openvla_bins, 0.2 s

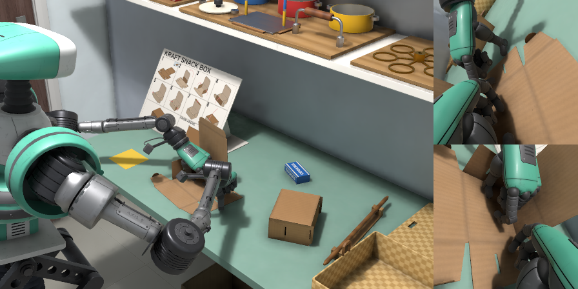R 12 168 1702, 12 82 56, 1 -57 82, 35, tips 14 12 111, 15 81 112, 6 44 75, -10 40 67, -22 39 60. L -52 124 1790, 21 80 57, -72 -27 64, 20, tips 16 -22 106, 17 -71 108, 6 -43 74, -10 -40 66, -22 -39 59. Base. Camera 984, 0 -87 -49

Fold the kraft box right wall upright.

126 127 130 128 128 128 94 128 128 128 128 128 128 128 128 128 128 128 128 128 128 128 128 128 128 128 128 128 67 128 128 128 128 128 128 128 128 128 128 128 128 128 128 128 128 128 128
